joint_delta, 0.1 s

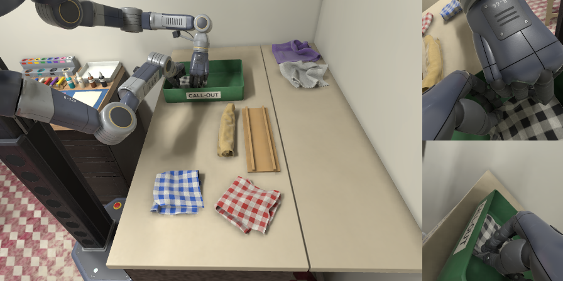R joints -27 52 -60 58 -126 42 156, 378 327 48, 13 21 -97, -2 98 20, 0, tips 14 37 126, 24 48 125, 9 51 127, -11 43 56, -22 42 51. L joints 58 66 -83 66 93 -92 -82, 454 327 47, -16 18 -97, 4 98 18, 0, tips 18 -40 123, 24 -56 126, 6 -54 124, -10 -43 56, -22 -42 51. Torso joints 707. Base. Camera 602 -631 641, -8 71 -70, 100 4 -7

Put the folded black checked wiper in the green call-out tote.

R503491497503494490499500t502523492i496491496m497489494r500500500l500500500 L497497498497495504500500t499487495i498509497m499507497r499500501l500500500
